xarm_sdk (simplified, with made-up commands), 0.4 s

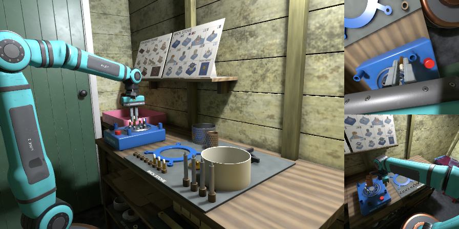R 518 173 160, 0 -1 -100, -98 18 0, 11. Camera 25 -885 391, 56 81 -18, 82 -58 -4
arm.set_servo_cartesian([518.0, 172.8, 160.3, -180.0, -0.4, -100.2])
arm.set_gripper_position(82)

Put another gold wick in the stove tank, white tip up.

arm.set_servo_cartesian([541.6, 274.3, 157.8, -180.0, 0.1, -100.1])
arm.set_gripper_position(59)
